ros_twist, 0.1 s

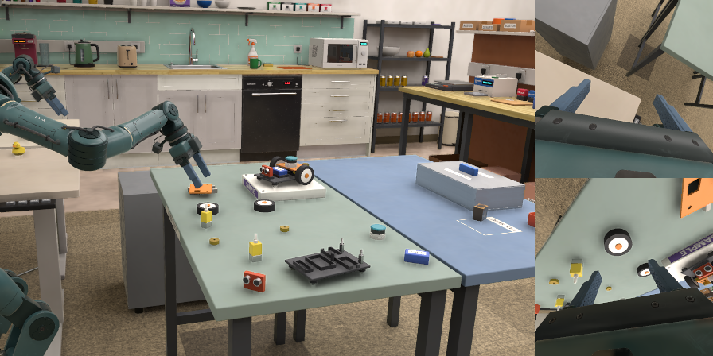R 558 -438 103, 37 -33 -87, 76 64 8, 82. L 459 322 199, 51 -21 -83, -19 -97 13, 110. Base. Camera -324 -1715 535, 64 72 -27, 75 -66 3

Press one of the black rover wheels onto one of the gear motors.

right_twist: {linear: {x: 0.007, y: -0.013, z: -0.069}, angular: {x: -0.11, y: 0.17, z: 0.26}}
right_gripper: {position: 0.082}
left_twist: {linear: {x: -0.011, y: 0.211, z: -0.029}, angular: {x: 0.36, y: 0.10, z: 0.52}}
left_gripper: {position: 0.110}
cmd_vel: {linear: {x: 0.000, y: 0.000}, angular: {z: 0.00}}
